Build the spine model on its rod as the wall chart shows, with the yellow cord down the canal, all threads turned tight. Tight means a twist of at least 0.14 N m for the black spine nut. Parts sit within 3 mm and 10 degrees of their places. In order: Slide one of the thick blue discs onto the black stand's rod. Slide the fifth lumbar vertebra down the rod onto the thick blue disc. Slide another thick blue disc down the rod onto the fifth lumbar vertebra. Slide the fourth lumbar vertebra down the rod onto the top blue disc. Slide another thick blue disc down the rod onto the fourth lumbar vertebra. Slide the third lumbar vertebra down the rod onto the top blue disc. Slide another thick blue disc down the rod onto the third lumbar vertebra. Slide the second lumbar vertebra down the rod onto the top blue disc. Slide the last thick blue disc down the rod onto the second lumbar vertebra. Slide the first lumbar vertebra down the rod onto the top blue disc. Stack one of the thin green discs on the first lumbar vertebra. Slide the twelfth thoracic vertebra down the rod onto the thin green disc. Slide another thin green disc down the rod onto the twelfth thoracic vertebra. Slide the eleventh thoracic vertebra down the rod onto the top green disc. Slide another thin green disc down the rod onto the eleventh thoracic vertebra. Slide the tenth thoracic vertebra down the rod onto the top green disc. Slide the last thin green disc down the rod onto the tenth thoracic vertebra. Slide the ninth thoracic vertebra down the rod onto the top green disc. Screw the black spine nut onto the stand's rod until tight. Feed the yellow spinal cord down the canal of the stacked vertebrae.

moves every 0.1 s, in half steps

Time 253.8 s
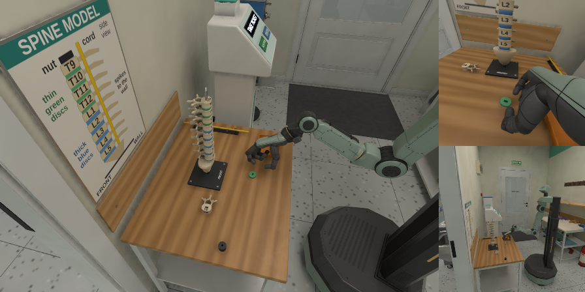C545 R540695413479588457410499544021t522528629i523585630m508552590r487548580e658672399

R485510493500498500500
R469524485
R466536485
R473542490
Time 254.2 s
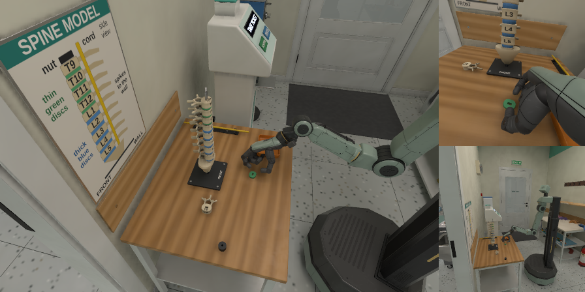C545 R535699410480588457410500543021t522528629i523585630m508552590r487548580e655672399

R486540494
R496532498t500502499i500499500
R501518501t500506500i500495501
R501508501t500509500i501492501
